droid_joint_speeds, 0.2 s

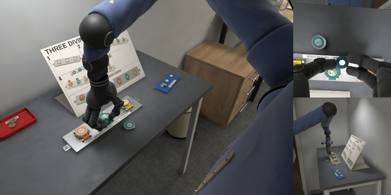R joints 117 22 -110 125 -68 14 102, 576 -5 940, 0 0 -100, 0 100 0, 21, tips 0 -24 159, 15 20 161, -15 20 160. Torso joints 609. Base. Camera 109 281 1511, 51 -56 -65, -74 -68 0

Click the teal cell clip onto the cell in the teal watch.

[-0.03, 0.14, -0.10, -0.25, -0.05, 0.02, -0.40, 0.96, 0.000, 0.000, 0.000, 0.000, 0.000, 0.000, 0.000, 0.000, 0.000, 0.000, 0.000, 0.000, 0.00]
